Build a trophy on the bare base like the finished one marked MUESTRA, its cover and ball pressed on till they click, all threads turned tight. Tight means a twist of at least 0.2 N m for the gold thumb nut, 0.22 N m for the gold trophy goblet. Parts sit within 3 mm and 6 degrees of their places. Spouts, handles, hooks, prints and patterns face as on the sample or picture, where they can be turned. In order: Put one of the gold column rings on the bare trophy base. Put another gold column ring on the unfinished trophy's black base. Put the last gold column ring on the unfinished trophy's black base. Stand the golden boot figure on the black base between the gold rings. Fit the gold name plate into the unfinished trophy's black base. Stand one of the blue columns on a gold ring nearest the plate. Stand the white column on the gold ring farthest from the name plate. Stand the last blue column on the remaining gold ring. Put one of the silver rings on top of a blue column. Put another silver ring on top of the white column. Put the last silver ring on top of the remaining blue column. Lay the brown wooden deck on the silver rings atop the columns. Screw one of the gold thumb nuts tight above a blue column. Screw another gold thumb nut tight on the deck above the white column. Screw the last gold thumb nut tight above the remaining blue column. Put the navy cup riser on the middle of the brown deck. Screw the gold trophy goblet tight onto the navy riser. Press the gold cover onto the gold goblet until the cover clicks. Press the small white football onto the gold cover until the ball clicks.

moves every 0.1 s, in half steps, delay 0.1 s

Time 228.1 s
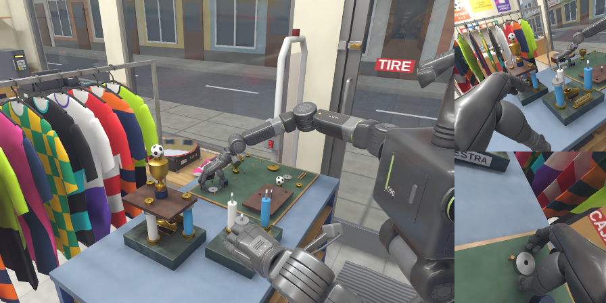C524 R486670536500600500401500488048t514515624i524578626m506578625r490540566l479539560e582594547 L517617380509582556565538434096t515512623i521394624m504394625r487393622l472396602e590623307

hold
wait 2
Rt501505500i500494500m500495500
hold
Rt500505500i500494500m500495500
Rt500505500i500494500m500495500
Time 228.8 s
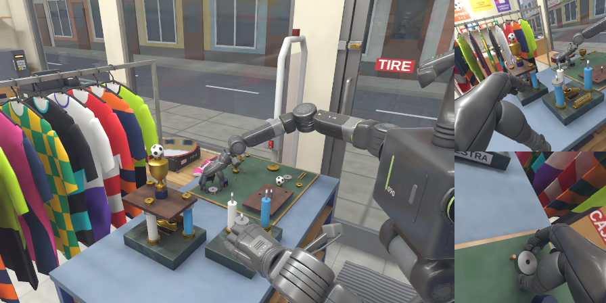C524 R486671537500600500401500488040t515519625i524573626m506574625r490540566l479539560e582594547 L517617380509582556565538434096t515512623i521394624m504394625r487393622l472396602e590623307

Ri500494500m501495500
Rt500499500i500499500m501495500
Rt501505499i499496499m500499499
Rt501514497i499493498m499497498r500500498l500500498
Rt502522495i499490497m499494497r500500497
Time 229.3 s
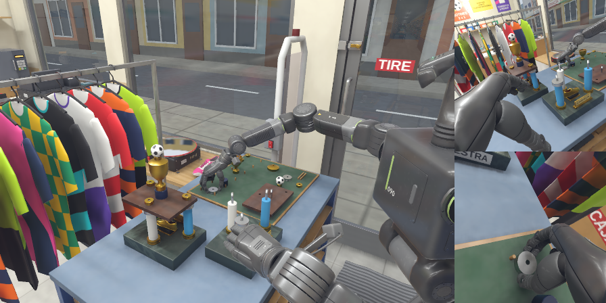C524 R486671536500600500401500488036t515519625i524570626m506570625r490540566l479539559e582594547 L517617380509582556565538434096t515512623i521394624m504394625r487393622l472396602e590623307

Rt502522494i499489497m500492497r500500497l501500497
Rt502521495i498488497m500491497r500500497
R501494497r500500497l501501497
R502480495r500500497
R505462487r500500497l500500498
